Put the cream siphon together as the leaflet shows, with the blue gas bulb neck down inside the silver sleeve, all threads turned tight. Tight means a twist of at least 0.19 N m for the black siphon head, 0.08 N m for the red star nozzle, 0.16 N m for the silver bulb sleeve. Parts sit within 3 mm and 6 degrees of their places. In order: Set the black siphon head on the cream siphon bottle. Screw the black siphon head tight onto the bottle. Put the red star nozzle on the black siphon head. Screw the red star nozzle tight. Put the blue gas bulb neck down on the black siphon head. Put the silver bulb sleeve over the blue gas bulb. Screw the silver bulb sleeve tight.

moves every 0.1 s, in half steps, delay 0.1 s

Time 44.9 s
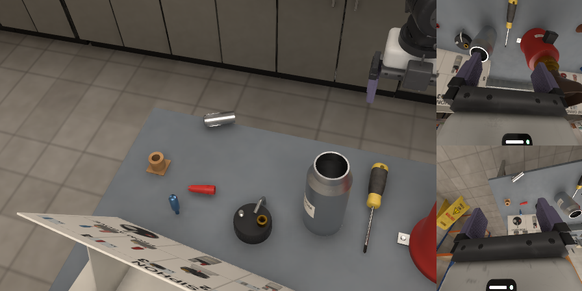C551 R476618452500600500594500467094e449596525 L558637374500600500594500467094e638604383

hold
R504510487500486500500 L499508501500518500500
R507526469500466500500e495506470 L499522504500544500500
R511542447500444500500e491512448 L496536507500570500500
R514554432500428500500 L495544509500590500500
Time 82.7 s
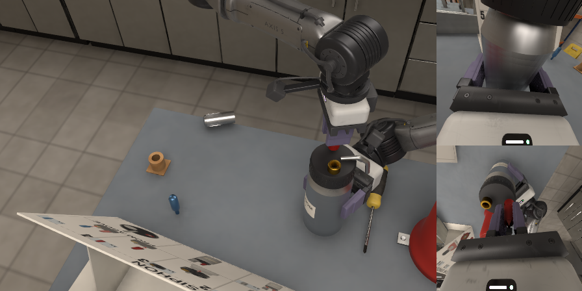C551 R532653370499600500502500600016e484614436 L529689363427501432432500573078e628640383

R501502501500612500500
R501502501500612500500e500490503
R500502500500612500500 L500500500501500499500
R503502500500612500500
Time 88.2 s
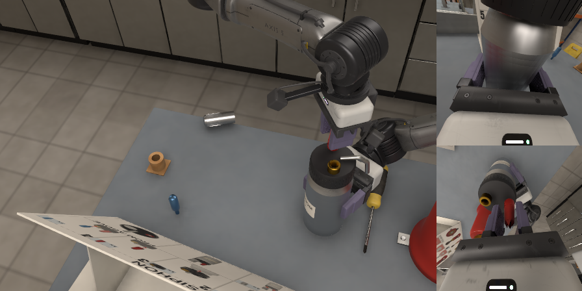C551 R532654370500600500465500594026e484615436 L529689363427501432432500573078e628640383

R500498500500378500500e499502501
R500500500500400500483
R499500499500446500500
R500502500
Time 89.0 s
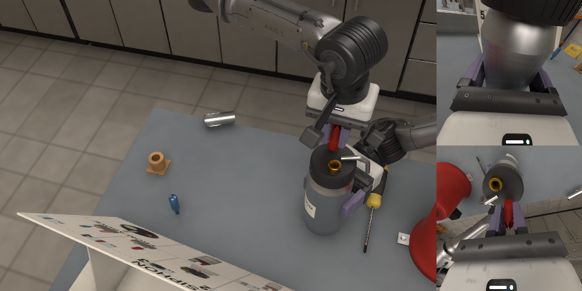C551 R532654370499600500409499541017e484616436 L529689363427501432432500573078e628640383

R501500499499570499500
R500500500500606500500e501496499
R501500501500620500500
R501500501500624500500e500488503
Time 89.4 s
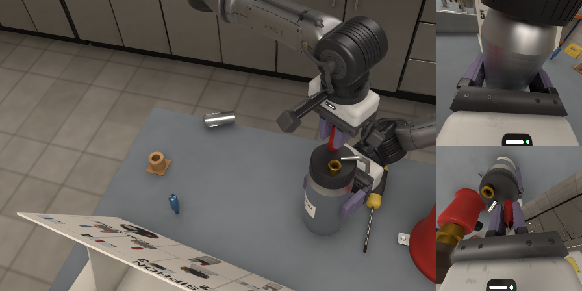C551 R532654370499600500443500582017e484616436 L529689363427501432432500574078e628640383

R500500500500622500500
R501500499500622500500
R503500500500622500500e501494499
R501500501500624500500
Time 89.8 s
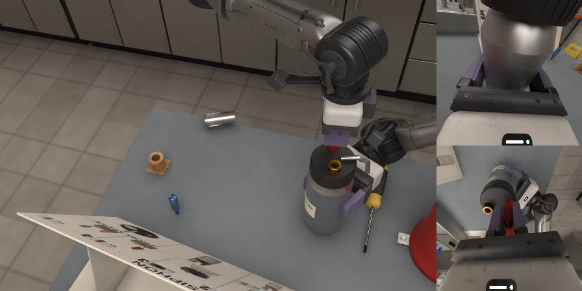C551 R532654370499600500529500596017e484614436 L529689363427501432432500573078e628640383

R500500500499624499500e499486504
R500500500500622497500
R501500499501622499500
R503500500500622500500
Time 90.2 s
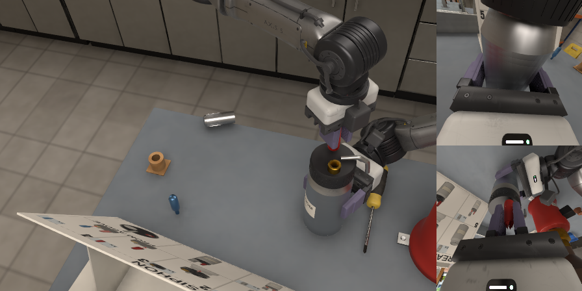C551 R532654371500600500593500537017e484612436 L529689363427501432432500573078e628640383

R503500500500624500500e501486501
R500500500500622500500
R500500500500622500500
R500500500499624499500e499488504
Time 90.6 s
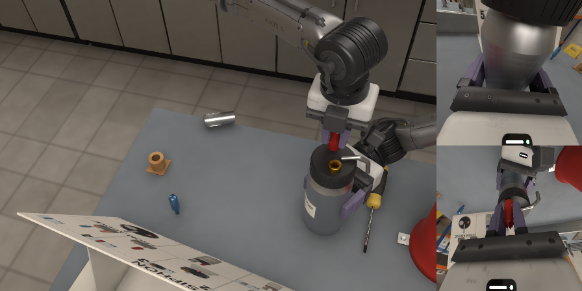C551 R532654370500600500587500451017e485610437 L529689363427501432432500573078e628640383

R501500501499622499500
R503500500500622500500
R503500500500622500500e503488500
R501500499499622499500
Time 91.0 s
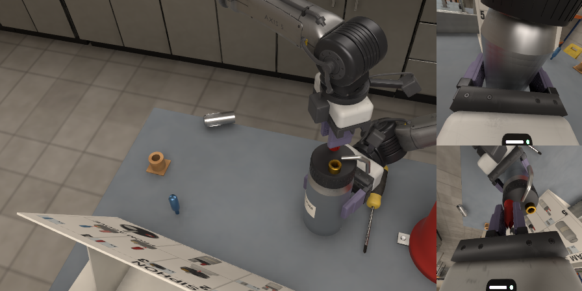C551 R532654370500600500516500401017e485608437 L530689363427501432432499573078e628640383

R500500500499622499500e502482504
R500500500500600500500
R503500500500554500500
hold
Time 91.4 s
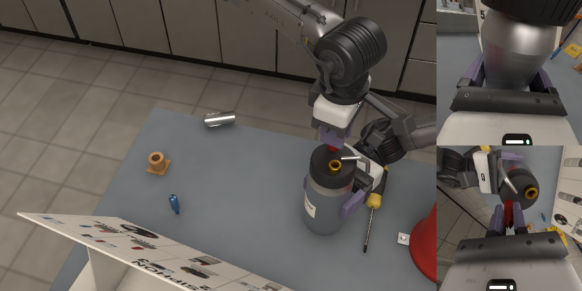C551 R532654370500600500442500418017e485604437 L529689363427501432432499573078e628640383

hold
R500500500499498499510
R500500500500498500509
hold
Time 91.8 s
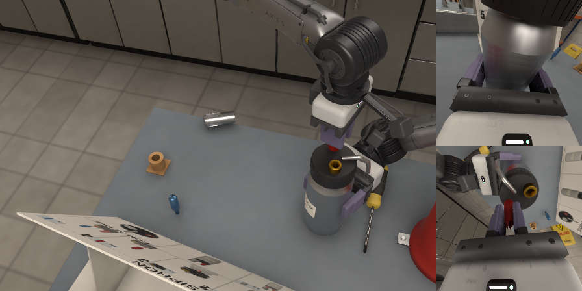C551 R532654371500600499440499420017e485604438 L529689363427501432432499573078e628640383

hold
hold
hold
R499500499499494499500
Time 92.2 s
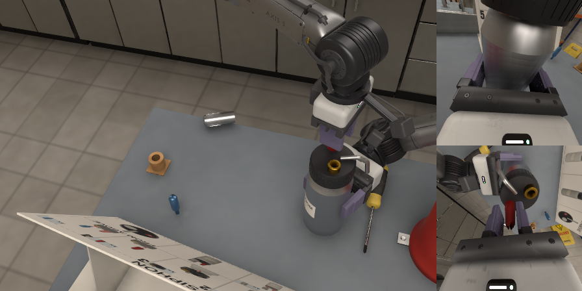C551 R532654371500600500440500420026e485604437 L529689363427501432432500573078e628640383

R499500499500456500500
R500500500500408500500
R501500501500382500500e497514497
R500500500500378500500
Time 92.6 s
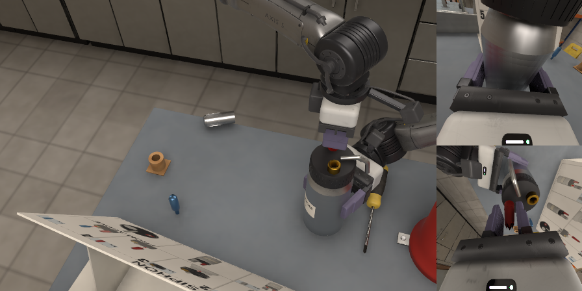C551 R532654370500600499480500402026e485606437 L529689363427501432432500573078e628640383

R500498500500378500500e500508497
R500500500500378500500
R500500500500378500500
R500502500501376501500e500514497
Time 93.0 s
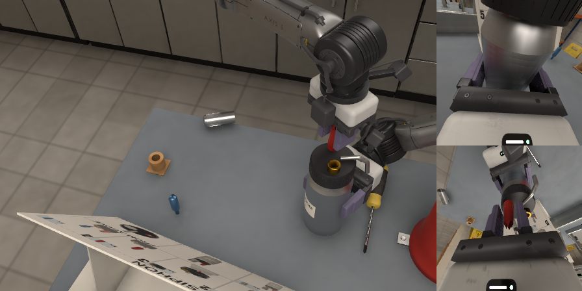C551 R532654371501600500564499423026e484608437 L529689363427501432432500573078e628640383

R499500499500378500500
R500500500500378500500e500504500
R500500500500378500500
R500498500500376500500
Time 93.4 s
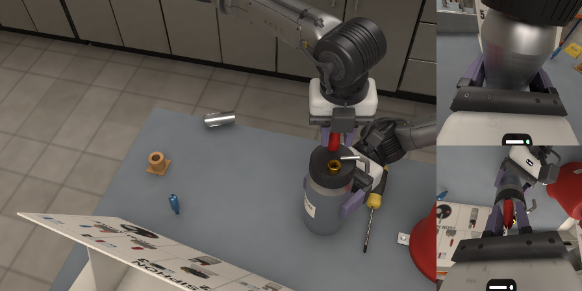C551 R532654371500600500600500502026e484611437 L529689363427501432432500573078e628640383

R499500499500378500500e501510496
R499500499500378500500
R500500500500378500500
R500502500500378500500e499502501
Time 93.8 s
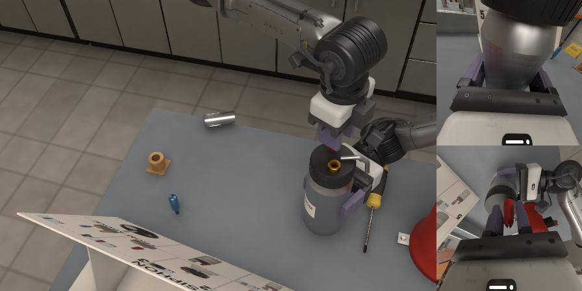C551 R532654371500600501561499580026e484613436 L529689363427501432432500573078e628640383

R500500500499378501500
R500498500499378501500
R501500499500378500500
R500500500500378500500e499504501
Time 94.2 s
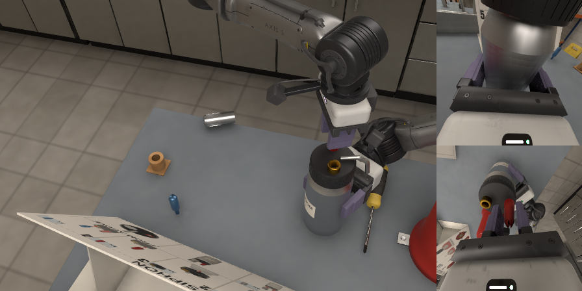C551 R532654371499600500476500597026e484614436 L529689363427501432432500573078e628640383

R500502500500378500500
R500500500500378500500
R500500500500376500500e500508497
R500500500500382500500
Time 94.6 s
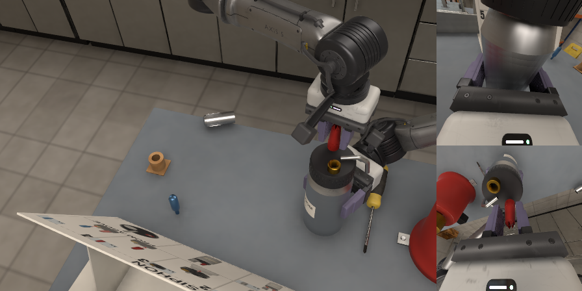C551 R532654371500600500409500542026e484616436 L529689363427501432432500573078e628640383

R499500499500422500500
hold
hold
R500498500500500500500
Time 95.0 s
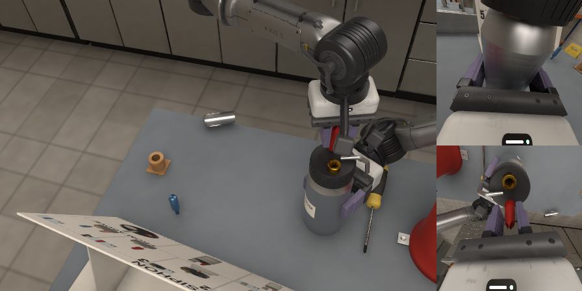C551 R532654370500600500400500497026e484617436 L529689363427501432432500573078e628640383

hold
hold
R500500500500500500483
hold
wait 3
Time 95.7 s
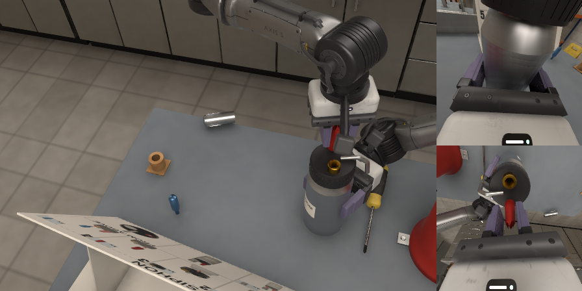C551 R532654370500600500400500497026e484617436 L529689363427501432432500573078e628640383

hold
R503500500500506500500
R503500500500546500500e501490501
R503502500500592500500
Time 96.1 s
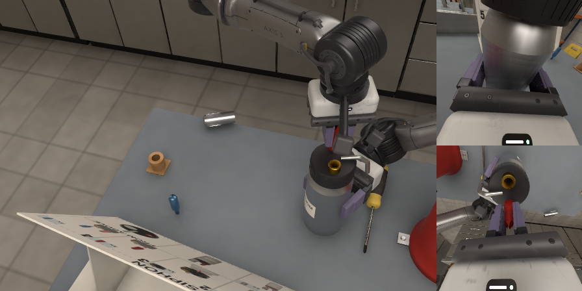C551 R532654370500600500400500498016e484617436 L529689363427501432432500573078e628640383

R500502500500616500500
R501502501500620500500
R503502500500622500500e501494499
R503502500500622500500
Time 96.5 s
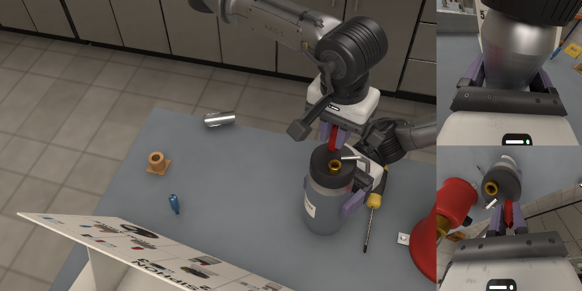C551 R532654370499600500426500567016e484616436 L529689363427501432432500573078e628640383

R501502499500622500500e501490501
R500502500499622499500
R501502501500622500500
R503502500500622500500e500490503
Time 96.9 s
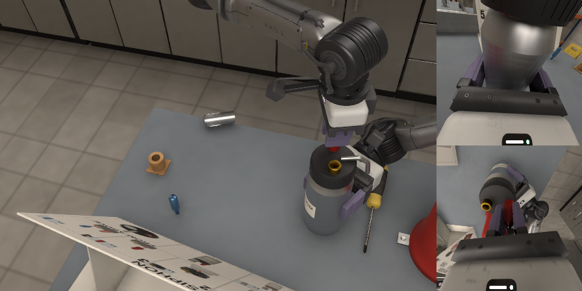C551 R532654370499600500507500600016e484614436 L529689363427501432432499573078e628640383

R503502500500624500500
R501502499500624500500
R503502500499622499500e499494501
R501502499499622499500
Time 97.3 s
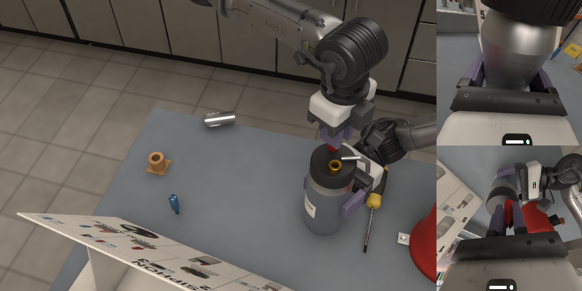C551 R532654370499600501582500557016e484613436 L529689363427501432432499573078e628640383

R500502500500622500500e500490503
R500502500501622499500
R503502500500622500500e501490501
R503502500500622500500
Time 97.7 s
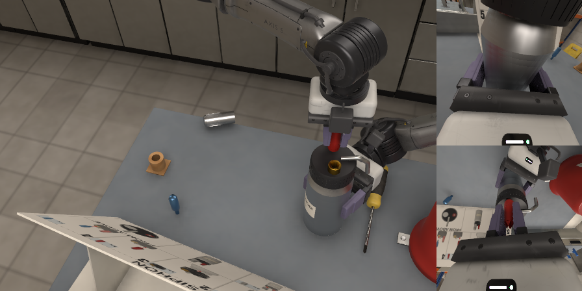C551 R532654370500600501596500472016e484611436 L529689363427501432432500573078e628640383

R501502499499624499500e500486503
R500502500499622499500
R500502500500622500500
R503502500500622500500e503486503
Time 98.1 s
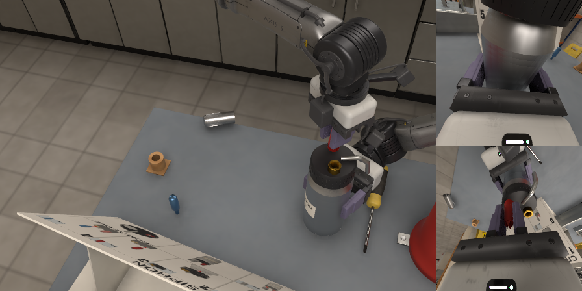C551 R532654370500600500538500407016e484608437 L529689363427501432432500573078e628640383

R501502499500622500500
R500502500500618500500
R501502501500578500500
R501502501500532500500
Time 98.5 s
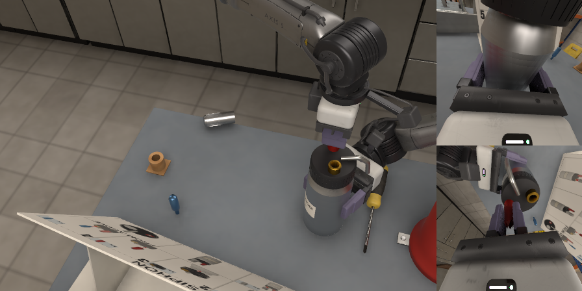C551 R532654370500600500453500412016e485606437 L529689363427501432432500573078e628640383

hold
hold
R501500499500498500510
hold
hold
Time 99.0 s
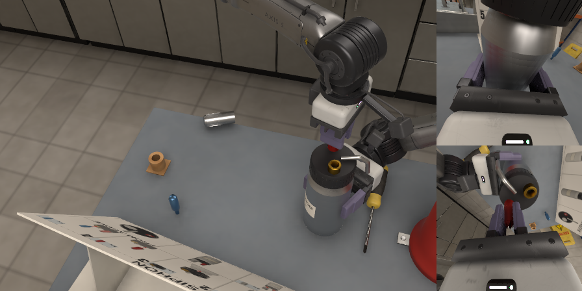C551 R532654370500600500441500420016e485605437 L529689363427501432432500573078e628640383

hold
hold
R499500501
R499500501500496500500
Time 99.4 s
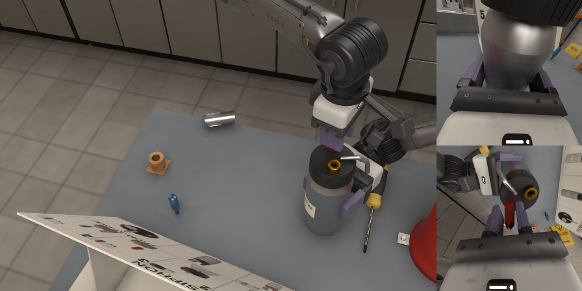C551 R532654370500600500441500419026e485605437 L529689363427501432432500573078e628640383

R500500500500460500500e499500501
R500500500500416500500
R500500500500392500500
R500500500500388500500e497514497
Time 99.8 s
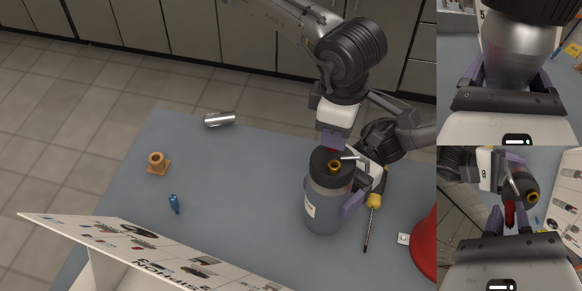C551 R532654371500600500467500405026e485606437 L529689363427501432432500573078e628640383

R500500500500388500500
R500500500500388500500e499510499
R499502499500388500500
R499498499500390500500e500504500
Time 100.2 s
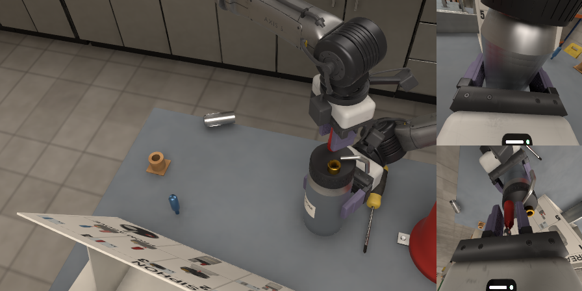C551 R532654371500600500547500412026e484609437 L529689363427501432432500573078e628640383

R500500500500390500500
R500500500500388500500
R500502500500388500500
R500500500500388500500e500504500
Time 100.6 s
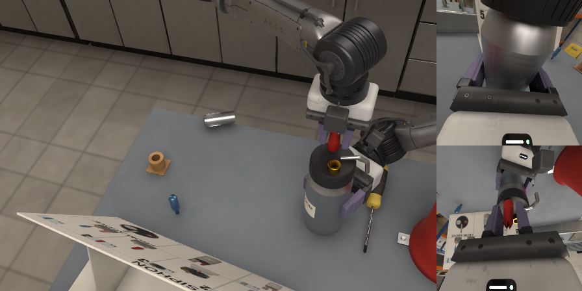C551 R532654371501600500597499474026e484611437 L529689363427501432432500573078e628640383

R500498500500388500500
R500500500500388500500
R501500499500388500500
R500500500500388500500e500502500
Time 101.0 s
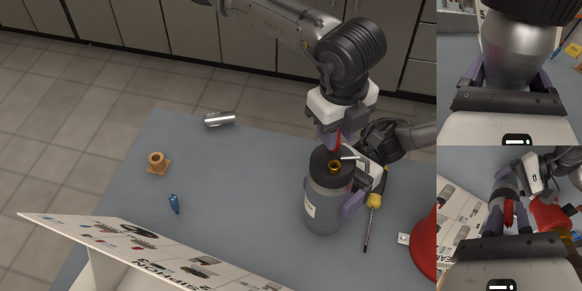C551 R532654371500600500585499553026e484613436 L529689363427501432432500573078e628640383

R500500500499388501500
R499500499499390501500
R500502500500388500500
R500500500500388500500e499506499
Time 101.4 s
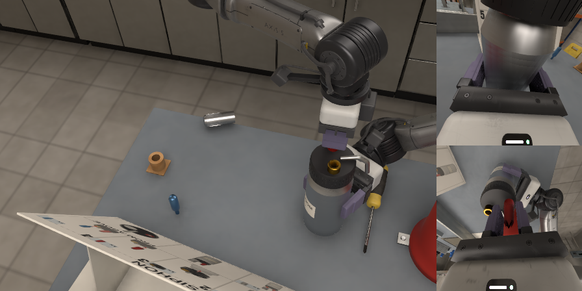C551 R532654370500600500520500598026e484614436 L529689363427501432432500573078e628640383

R500500500500388500500
R500500500500394500500e500500500
R500502500500430500500
R500498500500470500500
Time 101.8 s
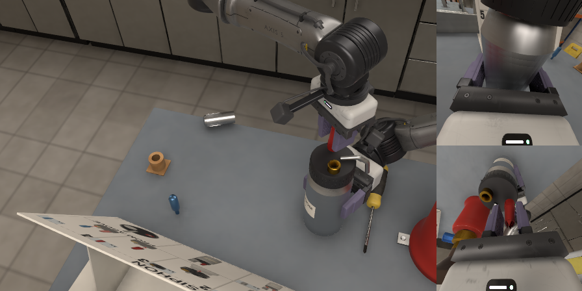C551 R532654370500600500443500582026e484616436 L529689363427501432432500573078e628640383

hold
hold
R500500500500502500474
hold
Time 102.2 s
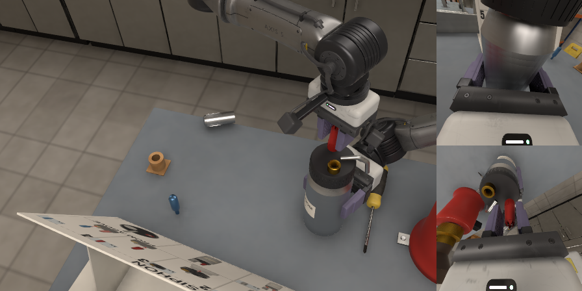C551 R532654371500600500432500574026e484616436 L529689363427501432432500573078e628640383

hold
hold
hold
hold
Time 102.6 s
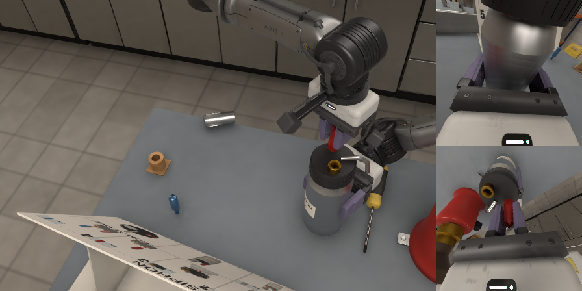C551 R532654371500600500433500574017e484616436 L529689363427501432432500573078e628640383

R501500499500506500500
R501500499500544500500
R501500499499590501500
R500500500499614501500e500494500
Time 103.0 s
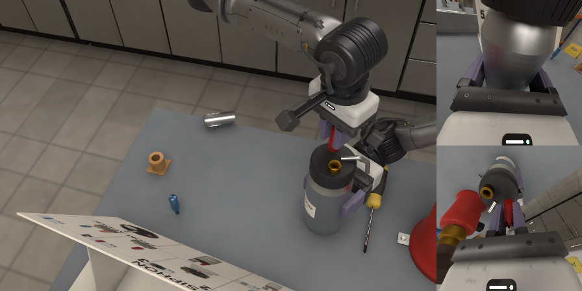C551 R532654371500600500443500582017e484616436 L529689363427501432432500573078e628640383

R500500500500620500500
R500500500500622500500e501488501
R500500500500620500500
R500500500500620500500
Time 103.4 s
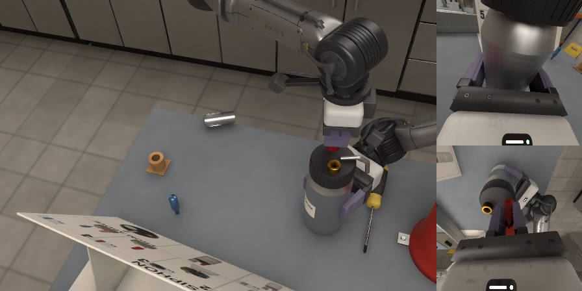C551 R532654370499600500525500597017e484614436 L529689363427501432432500573078e628640383

R500500500500620500500e500488503
R500500500500622500500
R501500501500622500500
R501500501500620500500
